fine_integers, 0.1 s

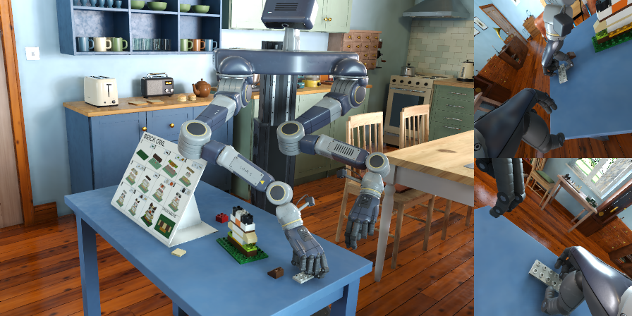R 564 -73 4, 0 0 -100, 87 49 0, 24, tips 17 20 106, 16 74 108, 6 43 74, -10 40 66, -22 39 60. L 483 96 57, 0 1 -100, -75 67 0, 47, tips 15 -16 124, 24 -77 125, 6 -77 125, -10 -40 66, -21 -39 60. Base. Camera 1565 -470 641, -94 18 -28, 17 98 3
56417,-7338,397,15854,27108,-27,2389,1661,1982,10632,1636,7399,10766,576,4343,7377,-987,4024,6593,-2160,3938,5957,48313,9607,5716,-12809,28624,68,4665,1452,-1561,12426,2371,-7739,12538,626,-7712,12529,-961,-4011,6609,-2096,-3910,5954,0,0,0

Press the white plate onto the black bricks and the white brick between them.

56446,-7338,-479,15837,27094,-19,2386,1658,1938,10657,1684,7431,10763,575,4339,7314,-991,4024,6601,-2143,3938,5964,48297,9601,5723,-12809,28623,71,4675,1461,-1514,12426,2369,-7745,12535,624,-7754,12523,-967,-4008,6585,-2077,-3879,5920,1,-1,-1
